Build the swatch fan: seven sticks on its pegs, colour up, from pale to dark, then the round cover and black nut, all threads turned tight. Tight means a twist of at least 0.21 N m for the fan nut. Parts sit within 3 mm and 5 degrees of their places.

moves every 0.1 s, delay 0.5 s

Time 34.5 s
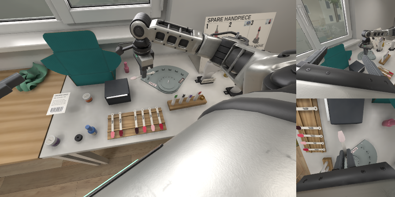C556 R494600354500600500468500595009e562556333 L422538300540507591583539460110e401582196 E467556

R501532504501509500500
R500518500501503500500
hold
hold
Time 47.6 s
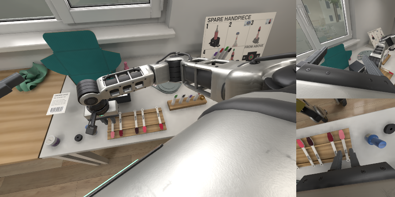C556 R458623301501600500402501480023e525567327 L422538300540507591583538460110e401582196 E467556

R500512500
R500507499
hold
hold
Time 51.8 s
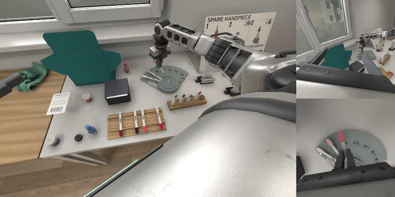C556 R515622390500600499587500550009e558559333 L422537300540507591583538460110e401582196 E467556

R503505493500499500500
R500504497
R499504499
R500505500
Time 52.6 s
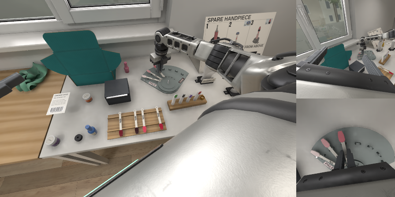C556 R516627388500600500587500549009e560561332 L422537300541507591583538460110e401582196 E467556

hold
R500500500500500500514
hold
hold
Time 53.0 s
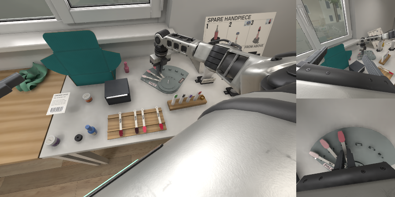C556 R516629388500600500587500549009e560561332 L422537300541507591583538460110e401582196 E467556

hold
R500498500
R500486500500498500500
R499474497500494500500
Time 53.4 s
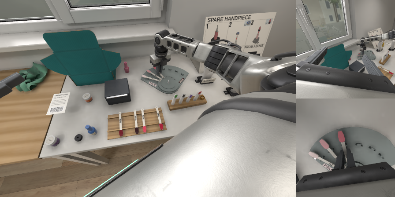C556 R516629388500600500587500549021e559561332 L422537300541507591583538460110e401582196 E467556

R495470484500482500500
R491474469500470500500
R489485459500463500500
R489495456500460500500
R488500458499460500500e513497496
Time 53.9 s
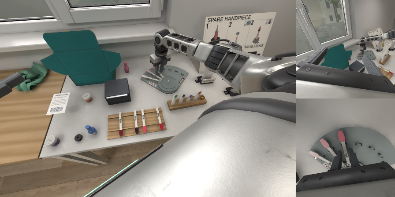C556 R516625388500600500586500551023e562559332 L422537300541507591583538460110e401582196 E467556

R489501460499460500500
R489500462500460500500
R490500462500460500500
R490501463499460500500
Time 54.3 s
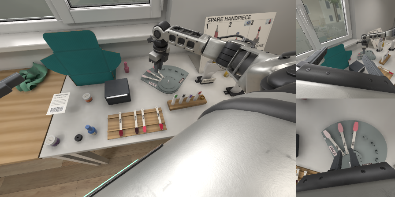C556 R513616376500600501561500579023e569558331 L422537300541507591583538460110e401582196 E467556

R490501464499460500500
R489500464500460500500
R489500463500460500500
R489500462500460500500
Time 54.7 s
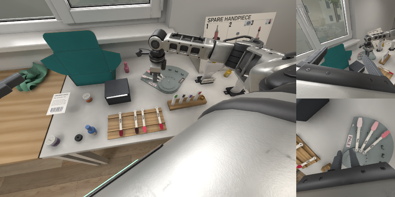C556 R508616359500600501504499600023e574557329 L422538300541507591583538460110e401582196 E467556

R489500461499460500500
R489500460499460500500
R488500458500460500500
R487502455500462500500e480506504
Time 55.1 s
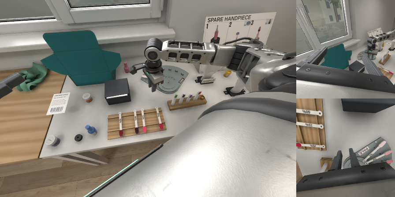C556 R503616341500600501440499580023e574558328 L422538300541507591583538460110e401582196 E467556

R488505456500466500500
R492513471500476500500
R496520486500487500500
R499515496499495500500
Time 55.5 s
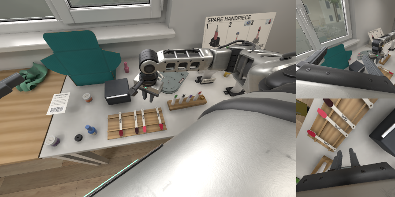C556 R499616326500600500408500539023e571559329 L422538300541507591583538460110e401582196 E467556

hold
hold
hold
R500508500
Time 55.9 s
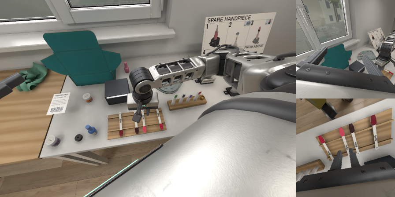C556 R494619309500600501400500491023e563563330 L422538300540507591583538460110e402582196 E467556

R499516500
R499517500
R500512500
R500506500
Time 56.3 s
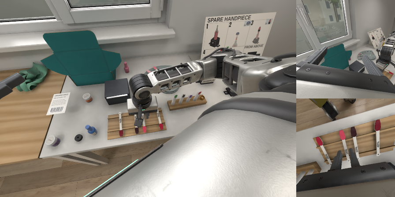C556 R494623308500600500401500486023e563564329 L422538300540507591583538460110e401582196 E467556

R500502500
hold
R500500500500500500477
hold
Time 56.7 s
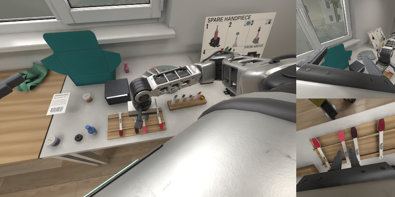C556 R494629307500600500401500486023e563567328 L422538300541507591583538460110e401582196 E467556

hold
hold
hold
hold
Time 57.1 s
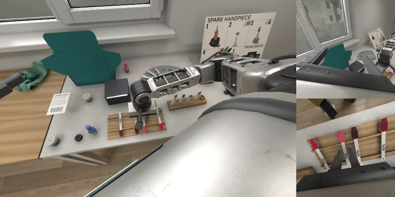C556 R494630307500600500401500486023e563567328 L422538300541507591583538460110e401582196 E467556

R500486501500502500500
R501473504500507500500
R506469517500519500500
R511473531500531500500
R515484539500538499500
R516494542500540499500
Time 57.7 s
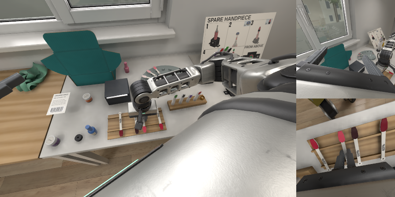C556 R494629307500600499401500486009e563567328 L422538300541507591583538460110e401582196 E467556

R515499542500541500500
R514500541501541500500
R514501538501540500500
R513500537500540500500
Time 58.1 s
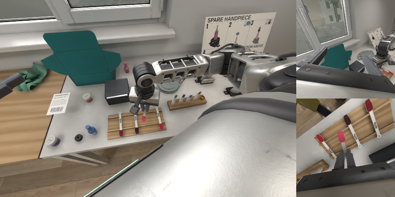C556 R498616319500600500404500528009e569560329 L422538300541507591583538460110e401582196 E467556

R513500536500540500500
R513500536500541500500
R513500535501541500500
R513500535501540499500
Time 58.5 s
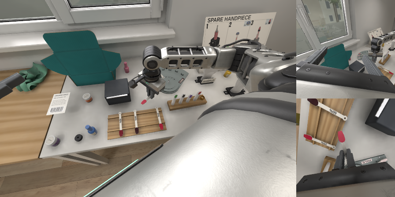C556 R503616335500600500432500573009e574558328 L422538300541507591583538460110e401582196 E467556

R513500536500540499500
R513500536500541500500
R513500537501541500500
R513500539501540500500e492498505
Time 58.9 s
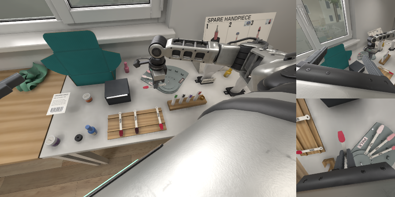C556 R509616350500600500487500599009e577557327 L422538300541507591583538460110e401582196 E467556

R514500541501540500500
R516501543500540500500
R516506543500539500500
R515512541501535500500
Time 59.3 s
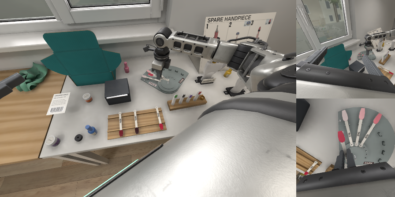C556 R515616368500600500553500585009e575557328 L422538300540507591583538460110e401582196 E467556

R509520526501524500500
R504523511501513500500
R501516502501505499500
hold
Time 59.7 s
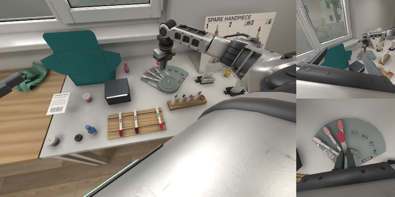C556 R521616384500600499589501546009e570557331 L422537300540507591583538460110e401582196 E467556

R500500500500500500500
R500500500
hold
R499500499
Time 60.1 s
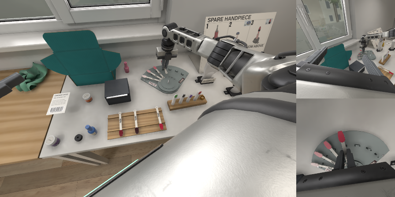C556 R525625393500600500599500516009e561559332 L422537300540507591583538460110e401582196 E467556

R500502495
R501504490500499500500
R501505492
R500505497
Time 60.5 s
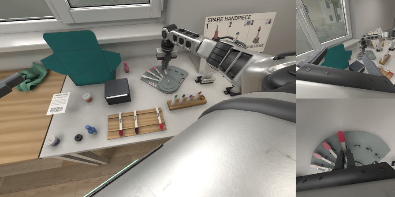C556 R524625394500600500599500516009e561559332 L422537300540507591583538460110e401582196 E467556

R500505500
R500505500
R500505500
R500505500
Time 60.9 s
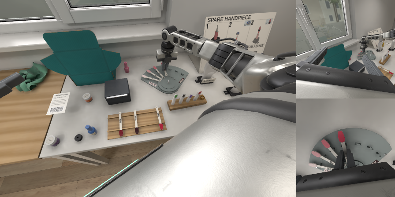C556 R524626391500600500599500516009e563560331 L422537300541507591583538460110e401582196 E467556

hold
hold
hold
R500500500500500500514
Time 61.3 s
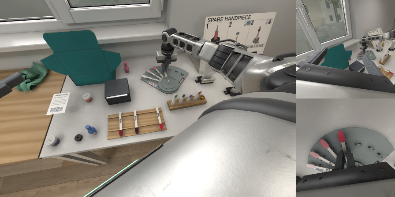C556 R525629391500600500599500516009e563561331 L422537300541507591583538460110e401582196 E467556

hold
hold
hold
R500493500500499500500
R499480499500497500500
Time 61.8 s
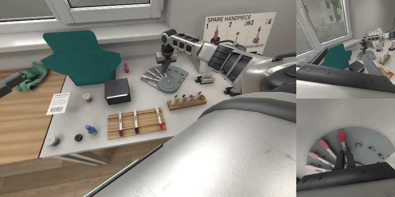C556 R525629391500600500599500517009e563561331 L422537300541507591583538460110e401582196 E467556

R498471491500487500500
R497470478500473500500
R495478467500463500500e529488494
R494489462500460500500
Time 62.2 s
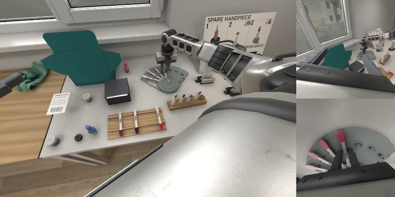C556 R525629391500600500599500517023e563561331 L422537300541507591583538460110e401582196 E467556

R494497461499459500500
R494501463499459500500
R495501465499459500500
R495501466499460500500
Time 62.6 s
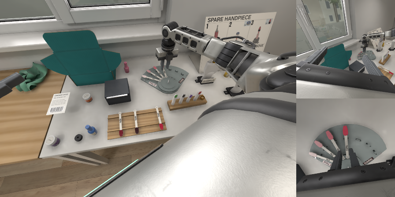C556 R524619386500600500593500537023e569558330 L422537300541507591583538460110e401582196 E467556

R495500467500460500500
R495500467500460500500
R495500468499460500500
R495500468499460500500
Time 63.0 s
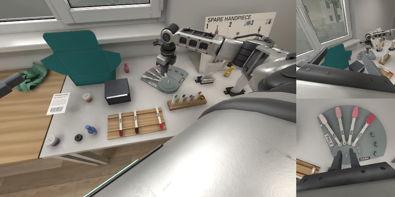C556 R521616368500600501549499587023e581554326 L422538300541507591583538460110e401582196 E467556

R496501467500459500500
R495500467500459500500
R495500467499460500500
R495500466499460500500
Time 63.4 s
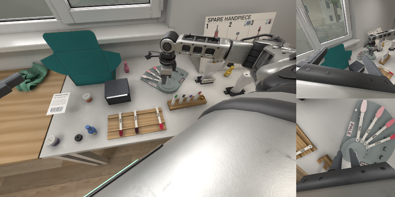C556 R519616355500600501498499600023e584553325 L422538300541507591583538460110e401582196 E467556

R495500464500460500500
R494500463500460500500
R494501460500460500500
R494503457500461500500e492505503
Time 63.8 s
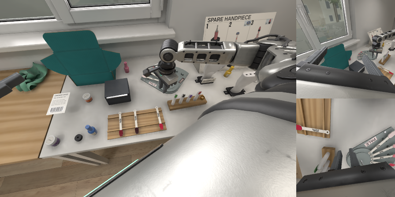C556 R517616341500600501440499580023e587552323 L422537300541507591583538460110e401582196 E467556

R495509464500468500500e491508502
R496517480499480500500
R499518492499490500500
R500510498
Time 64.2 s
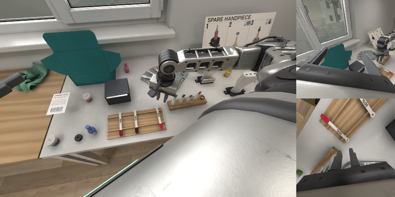C556 R515616326500600500405500532023e587553323 L422537300541507591583538460110e401582196 E467556

hold
hold
hold
R499508501
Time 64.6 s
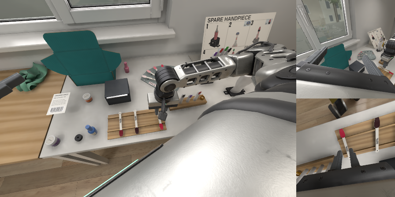C556 R513620311500600500401500486023e583557324 L422538300541507591583538460110e401582196 E467556

R498516501
R499517500
R500513499
hold
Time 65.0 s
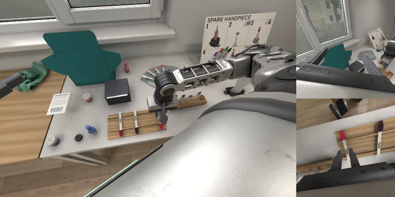C556 R513623311500600500402500483023e583558323 L422538300541507591583538460110e401582196 E467556

R500502500
hold
R500500500500500500477
hold
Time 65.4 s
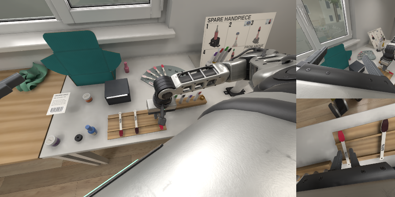C556 R512629311500600500401500483023e582560322 L422538300541507591583538460110e401582196 E467556

hold
hold
hold
hold
R500486501500503500500
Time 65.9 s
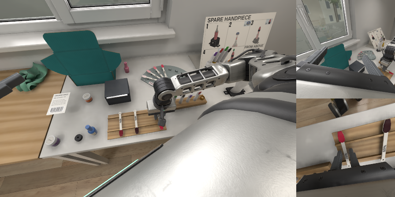C556 R512630311500600500401500483009e582561322 L422538300541507591583538460110e401582196 E467556

R500470502500507500500
R502458507500519500500
R504454514500531500500
R507458524500538499500
R509466532499541499500
R510476537499542500500
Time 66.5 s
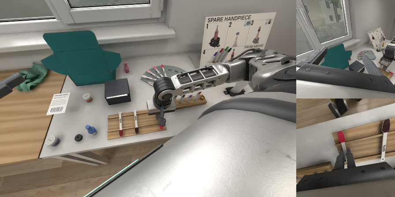C556 R512627311500600500401500485009e582560323 L422538300541507591583538460110e401582196 E467556

R511484539500542500500
R511490540501542500500
R510494539500541500500
R510497538500541500500
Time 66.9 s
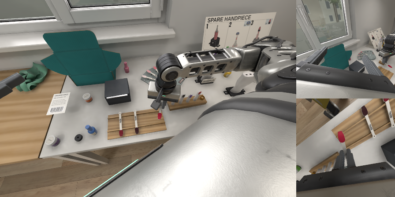C556 R514609317500600501403500525009e586552324 L422538300541507591583538460110e401582196 E467556

R510499538500541499500
R510500537500542499500
R510500537501542500500
R510500538501541500500
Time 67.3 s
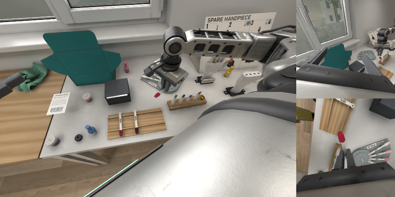C556 R519600336500600500443500582009e590546323 L422538300541507591583538460110e401582196 E467556

R510500538501541500500e493501505
R510501538501541500500e491501506
R511503538500541500500e489503507
R511506539500542500500
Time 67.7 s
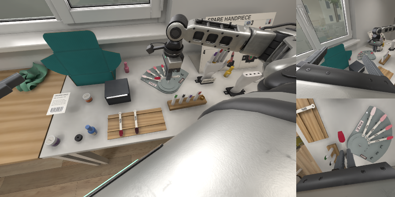C556 R523600352500600499502501600009e589546324 L422538300540507591583538460110e401582196 E467556

R511510539500542499500
R510517539501541499500
R510525537501541500500
R508535531501540500500
